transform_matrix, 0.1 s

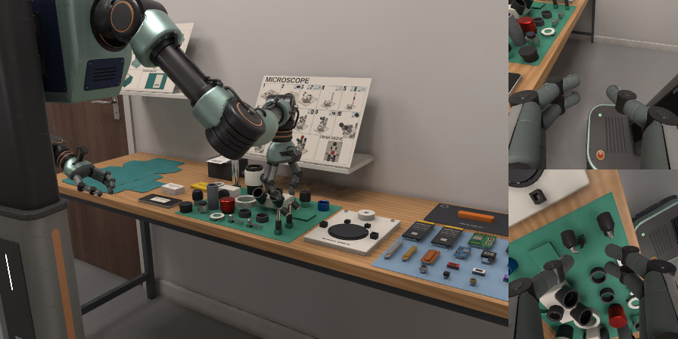R 378 -424 113, -1 -1 -100, -88 48 0, 36, tips 0 -32 145, 12 22 147, -12 21 146. L 216 91 102, 0 -88 -47, -100 0 0, 30, tips 0 24 145, 12 -23 146, -12 -23 146. Base. Camera -751 -976 532, 84 47 -27, 48 -87 -3
right matrix: -0.476 -0.880 -0.005 0.378 -0.880 0.476 -0.007 -0.424 0.008 0.002 -1.000 0.113; gripper: 0.036; thumb: 0.000 -0.032 0.145; index: 0.012 0.022 0.147; middle: -0.012 0.021 0.146
left matrix: -0.001 -1.000 0.003 0.216 -0.470 -0.002 -0.883 0.091 0.883 -0.002 -0.470 0.102; gripper: 0.030; thumb: 0.000 0.024 0.145; index: 0.012 -0.023 0.146; middle: -0.012 -0.023 0.146
base: 0.000 0.000 0.000

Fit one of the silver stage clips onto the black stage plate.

right matrix: -0.313 -0.950 -0.001 0.370 -0.950 0.313 -0.004 -0.377 0.004 0.000 -1.000 0.097; gripper: 0.023; thumb: 0.000 -0.021 0.145; index: 0.012 0.020 0.147; middle: -0.012 0.019 0.146
left matrix: 0.001 -1.000 0.002 0.216 -0.470 -0.002 -0.883 0.091 0.883 0.000 -0.470 0.102; gripper: 0.029; index: 0.012 -0.023 0.147; middle: -0.012 -0.023 0.147
